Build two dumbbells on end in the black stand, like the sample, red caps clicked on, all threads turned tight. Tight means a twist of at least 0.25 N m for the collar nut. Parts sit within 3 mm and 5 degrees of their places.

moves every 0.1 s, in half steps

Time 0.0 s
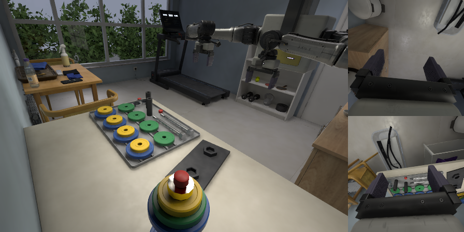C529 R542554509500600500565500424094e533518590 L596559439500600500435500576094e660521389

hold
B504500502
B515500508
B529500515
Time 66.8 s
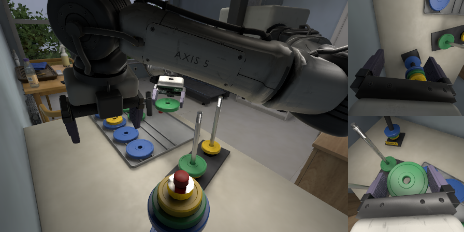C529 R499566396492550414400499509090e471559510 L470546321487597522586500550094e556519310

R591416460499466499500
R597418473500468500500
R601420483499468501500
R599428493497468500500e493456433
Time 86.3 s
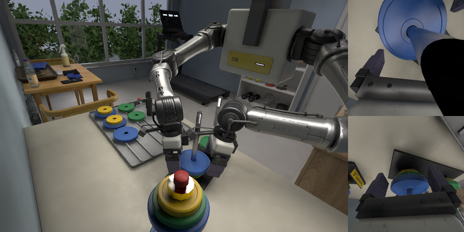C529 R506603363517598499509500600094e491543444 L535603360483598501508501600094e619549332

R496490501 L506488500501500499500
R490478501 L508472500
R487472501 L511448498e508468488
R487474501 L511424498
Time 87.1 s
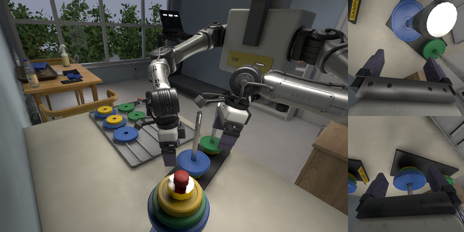C529 R503596363517598499509500600094e490540444 L538573360483599501508500600094e621535327

L481396506
R499500501499500501500 L470410509e460452498
L458436511
R500500500 L454458512
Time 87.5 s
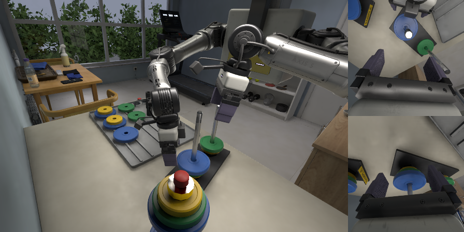C529 R503596363517599498509500600094e489540445 L532554362483599501508500600094e612526327

L461480511
L476492506
L489500502
hold
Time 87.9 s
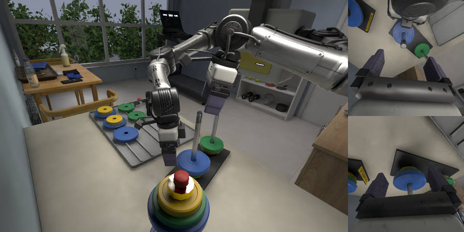C529 R503596363517599498509500600094e489540445 L526551363483599502508500600094e606524329

hold
hold
B501500496
B504500487
B508500473
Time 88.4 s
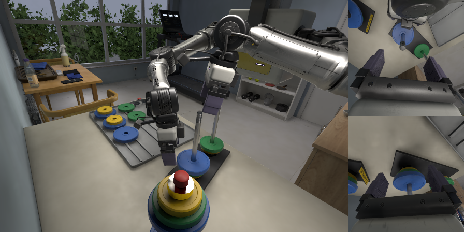C529 R502596364517599498511500599094e488540446 L524551364483599502510500600094e603524328

B513500459
B517501447
B519501437
B521502431
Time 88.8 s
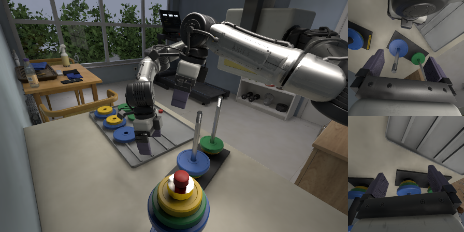C529 R481596376516599495526500597094e481540459 L504551372484599504525500597094e576524325

B522504427
B522504427
B521505430
B519506435
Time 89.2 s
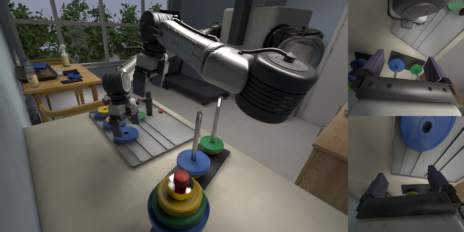C529 R457596397515599492546500589094e475540478 L478551389485599508545500589094e539524326

B516506443
B512506454
B509504467
B505502481
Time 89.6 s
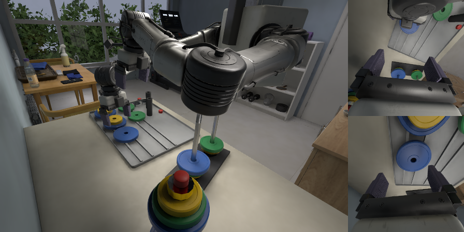C529 R445596412514599490559500581094e474540490 L464551401486599510558500582094e515524331

hold
hold
hold
hold
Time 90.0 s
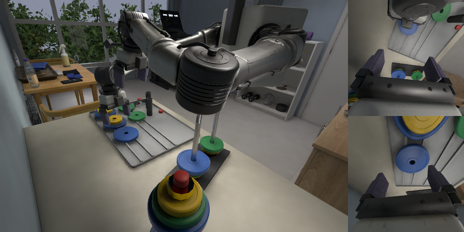C529 R444596414514599490560500580094e475540491 L464551402486599510559500581094e514524331

hold
hold
hold
hold
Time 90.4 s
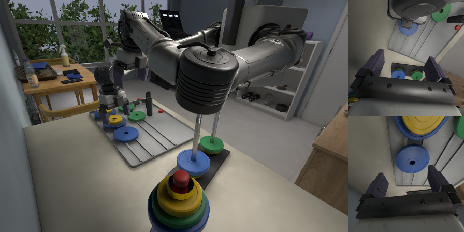C529 R444596414513599490560500580094e474540491 L464551402486599510559500581094e514524331

R499494501 L499512501500502500500
R500490503500502500500 L497528500
R499494511500504500500 L496554501500506500500
R498502518500506500500 L496578501500510500500
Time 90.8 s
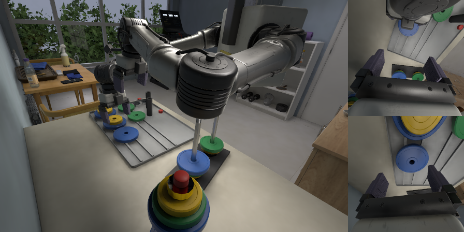C529 R444595415513599489561500579094e474540492 L463557402486599510561500580094e514528331

R498514521501510499500 L497600503500514500500
R498524521501512499500 L496612501500516500500
R497534524500516500500 L496618501500516500500
R496540528500520500500 L494618503501516501500e511550509
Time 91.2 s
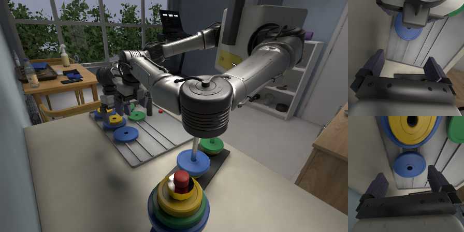C529 R443600420513599489568500573094e474542497 L462581403488599512569500572094e517540332

R496540528500520500500 L494614503501514501500e509546510
R498538521499516499500 L496604501500514500500e508542512
R498534515500510500500 L496588501500512500500
R498528510500506500500 L496568501499508501500
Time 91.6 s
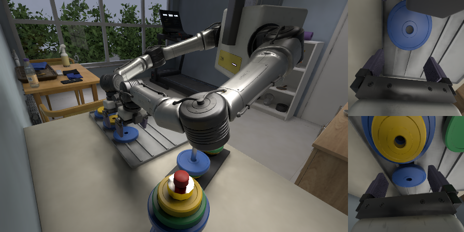C529 R443608425512598487576500565094e475547501 L461604403489599513576499564094e518549335

R498520504 L497548500
R499512501499502501500 L500528500
R500506500 L500512500
R500502500500500500500
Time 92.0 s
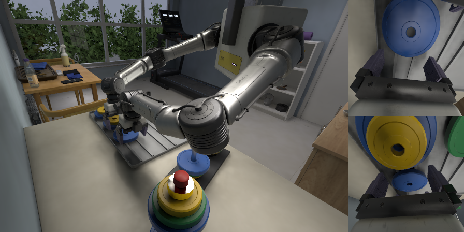C529 R442611425511598486578500563094e476549502 L461611403489599513577500563094e519552337

hold
hold
R501506499 L501504499503500500500
R503512497 L503510497
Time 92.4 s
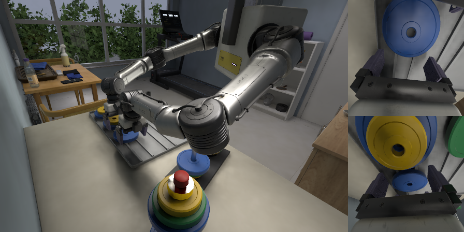C529 R442612425511598486577500563094e476549502 L461612403489598514577500563094e519552337

R503518497 L503516497
R501518499 L501520499
R500516500 L499516501
R499510501 L499510501
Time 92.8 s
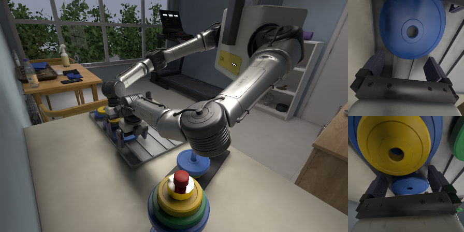C529 R443615425511598486577500563094e477551500 L461615403489598514577499563094e520554337

L500504500
R500502500
R500502500500500500486 L500500500500500500486
hold
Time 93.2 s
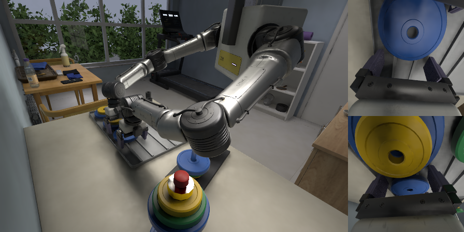C529 R443616425511598486577500563094e477551500 L461616403489598514577500563094e520554337

L500500500
hold
hold
hold
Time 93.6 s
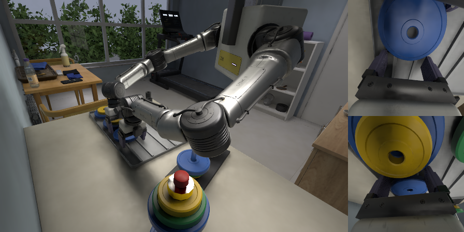C529 R443616425511598486577500563080e477551500 L461616403489598514577499563080e520555337

R501500499
R503500494 L496500504
R508500490 L492500510
R512500486 L488500514
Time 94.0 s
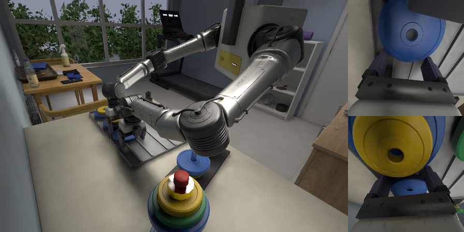C529 R443616424511599487577500563080e477551500 L460616404489598514577500563081e519555338

R515500481 L488500516
R517500480 L486500518
hold
hold
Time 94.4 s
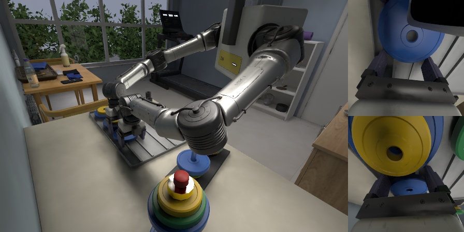C529 R443616424510599488578500563081e477551500 L460616404491599513578499563082e518555339

R517486480 L488484516
R517466480e493482498 L488466516
R521436478494504497500 L491434514504504504500
R531414477494510497500 L498410510505510506500
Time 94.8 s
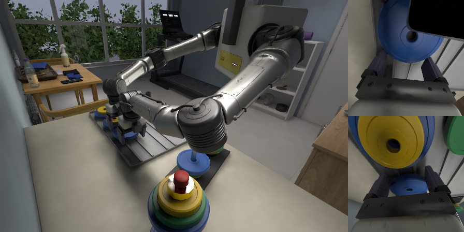C529 R444610424509599489579500562082e475547501 L461610404492599512578499562082e518552338

R549404474494516497500 L513398505505518506500
R568404471493520495500 L530400500507522505500e509452465
R581408467493522495500 L541406498507524505497e516452461
R585410466493522495497 L545410496507526505500
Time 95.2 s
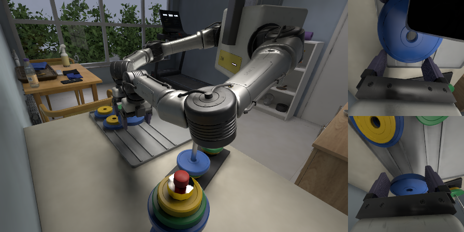C529 R455591423507599488587500549082e473540507 L468591400493599513586500551083e521542329

R585412466493522495500e492468497 L548412497507526505500
R587414464492520497500e492466491 L552414498507526502500
R587414464492520497500 L554416500507526502500
R585414463492522497500 L554418500508526503500
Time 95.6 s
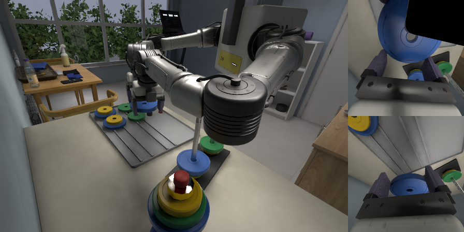C529 R471574420505599487594500533082e471533507 L480573395495599513594500535083e527533321

R585416463490522498500 L554418500508528503500
R584416461490522498500 L555420501507528502500
R582416463490520498500 L554422502508526500500
R577420462490518498500 L552428504508524500500
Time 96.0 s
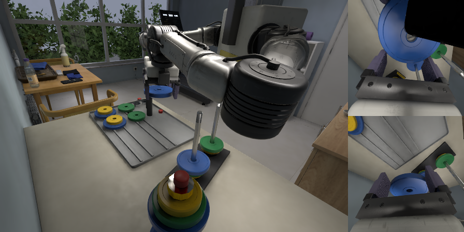C529 R488558417502599487599500516082e470525501 L492557391497599514598500518083e534524315

R565434465490514498500 L545442508508520500500
R551452467490508501500 L536458510508516500500
R535474470490504501500 L526482514
R524490473 L518498516
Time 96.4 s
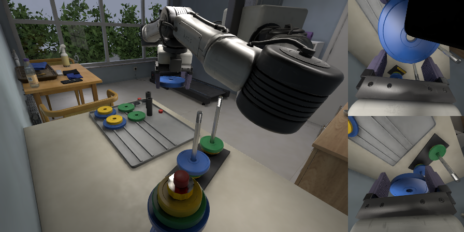C529 R498549414501599487600500507082e470520495 L500548388498599514600500510083e539520312

R514496477 L510504520510506499500
R507494478489498499500
hold
hold
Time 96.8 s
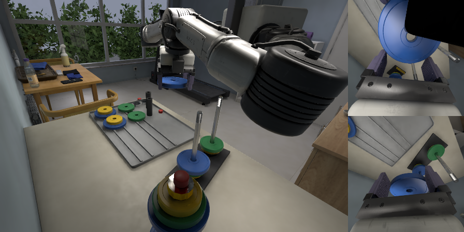C529 R500550414502599487600499506082e470521495 L502548388499599514600500509083e540520311

B498499504
B493496516
B487492533
B480489549
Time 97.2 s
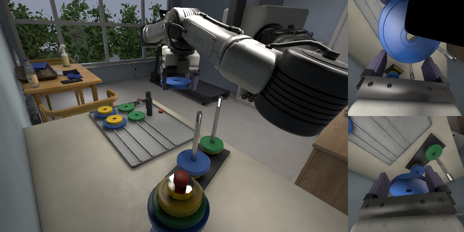C529 R504549412502599487599499511082e471521491 L507548386498599514599500514083e549520311

B475487560
L500500521 B472487566
L496500522507504502500 B470488566
B472490561
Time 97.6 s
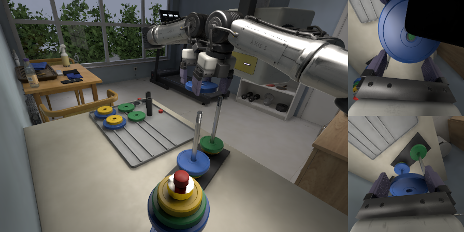C529 R524550406504599488595499530082e477521477 L532548381496599513595500532083e588520315

B476493552
B483496539
B491498522
hold
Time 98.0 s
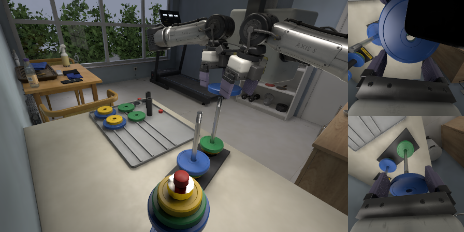C529 R539550403506599489591499541082e482521468 L550549379494599513590500544083e612520321

hold
hold
hold
hold
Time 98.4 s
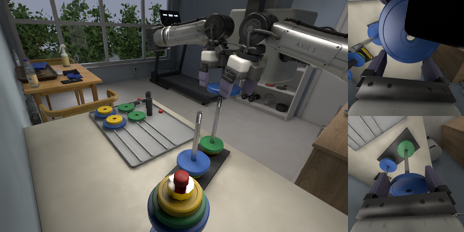C529 R538550403506599489591499541082e482521468 L549548379494599513590500544083e612520321

hold
hold
R506498483 L489506524
R503504486 L486514526
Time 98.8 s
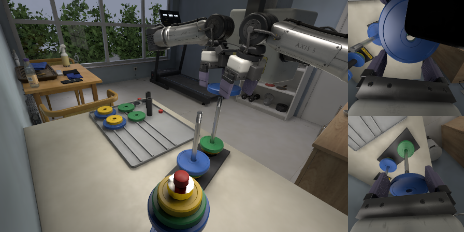C529 R538550403506599488591499541082e482521468 L549549379494599512590500544083e611521321

R505510485 L486518526
R508510482 L490518522
R511510479 L492518521
R511508479 L492516521
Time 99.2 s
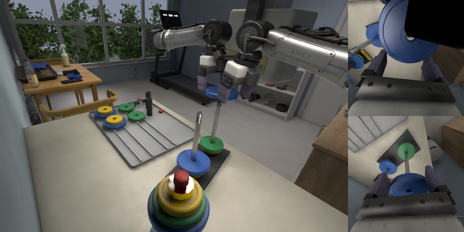C529 R537554404506599489591499541082e481524469 L548553380494599512590500544083e611523321

R509506481 L491512519
R511502479 L491510519
R511500479 L492510521
R512498481
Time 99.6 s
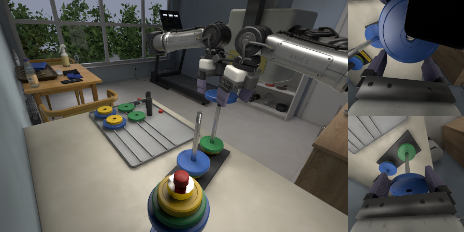C529 R537557404506599489591499541082e481525470 L548556380494599512590500544083e611524321

R512496481 L492502521
hold
hold
hold
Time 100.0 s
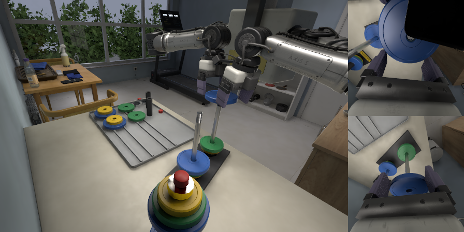C529 R537557404506599489591499541082e481525470 L548556380494599512590500544083e611524321

R511506479 L492514521
R511524479 L492532521
R512550481 L492556521
R512570481 L492578521
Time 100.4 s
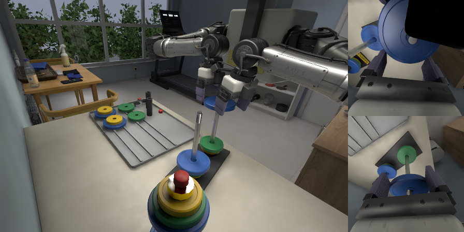C529 R537564403506599487591500541084e482529470 L548564380493599513590501543084e612528322

R512586481 L493594522
R516606485 L497608524
R512592484 L493594522
R508588479 L492592518
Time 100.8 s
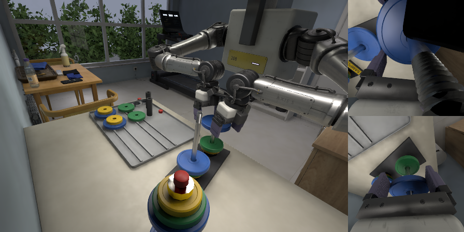C529 R537587403506599488591499541084e483542473 L548586380494599512590500543084e615538323

R509580481 L493584520
R512568484 L495574521e495532510
R512546484 L495550521
R511526482 L493530520
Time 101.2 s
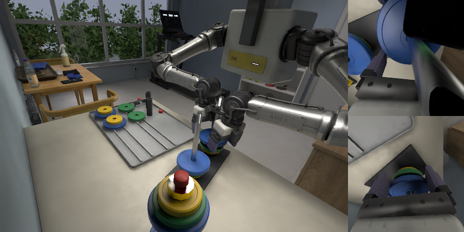C529 R537601404506599488591499541084e486551475 L548601380494599513590500543084e615544325

R511510482 L493514520
R511502482 L495506521
L495502521
R512494484492498497510 L493502520508504503510
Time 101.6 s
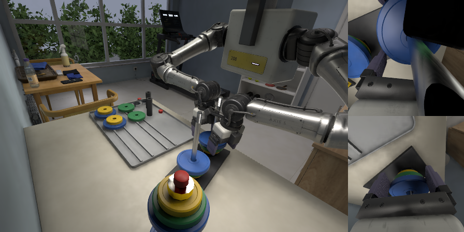C529 R537604403506599488591499542084e486552475 L548603380494599513590500543084e615545325

R508494490 L498500513
R504492499 L503498506
R501492504 L504498499
R501494507 L506498492
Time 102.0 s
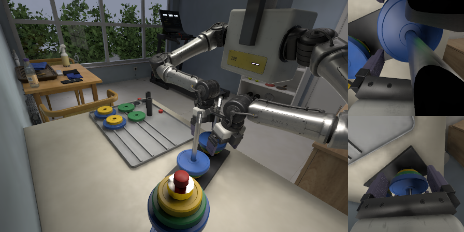C529 R537603404507599485591500542094e486552477 L548603380493599515591500542094e617545325

R498500507
hold
L500500500
hold
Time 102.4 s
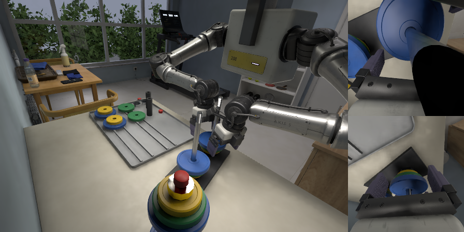C529 R537603405508598484591500542094e485552478 L549603379493598516591500542094e618544325

R500500500
hold
R499498501
R497488506e493484501 L500494497
R495474510e488478505 L503488494
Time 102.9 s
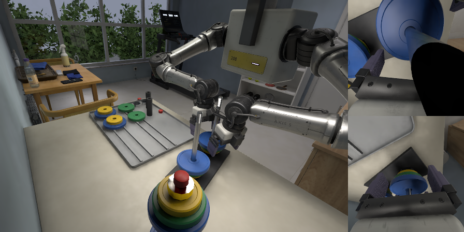C529 R537602405508598484591499542094e485551478 L549602379493598516591500542094e618544325

R491458514499498501500 L505478490
R486446518497494500500 L506468486
R473444524494486497500 L505460487500498500500
R456450532490478495466 L505456487500494500500
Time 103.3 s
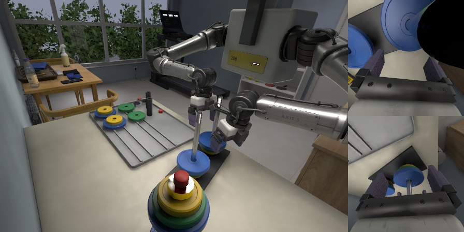C529 R533591409509598482588500547094e480545483 L550596376493598516591500542094e621540324

R436460548488468492500 L506456483501488501500
R419472563486460488500 L511456474503482500500
R412480570485458487500 L519458461504478502500
R410486571485458487500 L524458449504476502500
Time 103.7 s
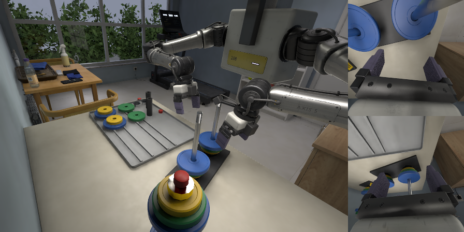C529 R517584422523595476572500569083e473540507 L553586370489598517585500553094e628534322

R410490571487456485500 L528462439504474502500
R409490572488456484500 L530466435503472503500
R407490574491456484500 L530470435503472503500
R410492574492456483500 L528472436503472503500
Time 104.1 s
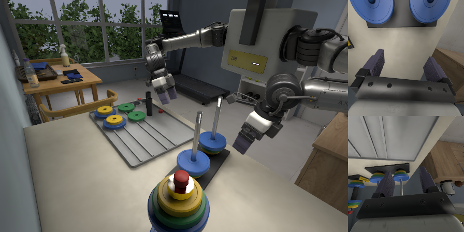C529 R497582438541589479546500589060e473538529 L559578357484597517572500570094e644526323

R410494574494456481500 L525476442503476503500
R409498575494456481500e503490527 L522480447501480501500
R409508575495456480500 L519482456501484501500
R410518574498458480500 L517484463501488501500
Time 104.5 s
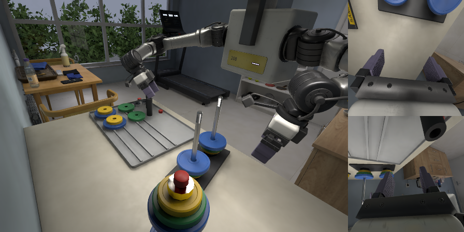C529 R477582454559580491515500599060e474536536 L564574345480597515560500580094e654521326

R423534564499460482500 L514488471500492500500
R438546554501464486500 L511492476500496500500
R459554535502472490500 L506494486
R475556520502478493500 L503496492
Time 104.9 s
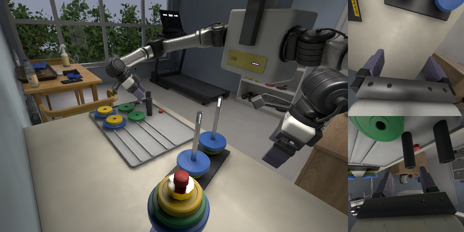C529 R463590466569572506490501600060e474540531 L566571340479597515557500582094e657519327

R490546509
R497530503503494500500
R499514501e499496493
hold
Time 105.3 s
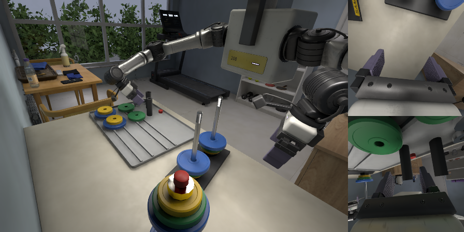C529 R461597468570571511484500599060e474543527 L567571340479597515557500582094e658519327

hold
R500500500500500500500
R503502500
R513504499
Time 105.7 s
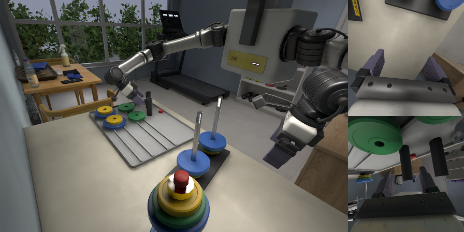C529 R462597468570571511484500599060e474542527 L567571340479597515557500582094e657519327

R524508503
R531510504
R532510506
R529510506499500499500
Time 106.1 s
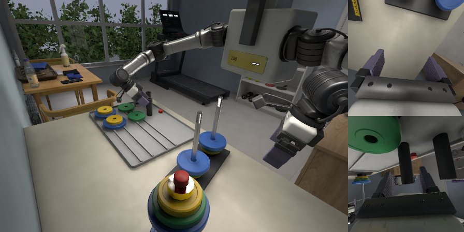C529 R468599469570571511484500599060e475544531 L567571340479597515557500582094e657519327

R527510505
R521508502
R513504502
R506502500
